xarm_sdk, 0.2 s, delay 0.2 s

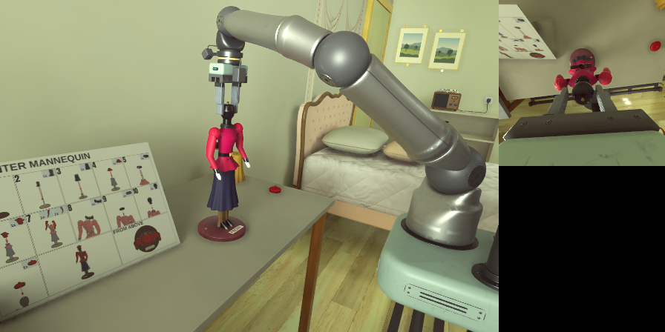R 602 103 372, 0 0 -100, -6 -100 0, 52. Base. Camera 82 853 487, 48 -83 -29, -85 -52 7
arm.set_servo_cartesian([601.7, 103.2, 371.8, -179.9, 0.0, -3.6])
arm.set_gripper_position(402)
base.move(0.0, 0.0, 0.0)

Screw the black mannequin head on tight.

arm.set_servo_cartesian([601.8, 102.0, 371.9, -179.9, 0.0, 12.3])
base.move(0.0, -0.1, 0.0)
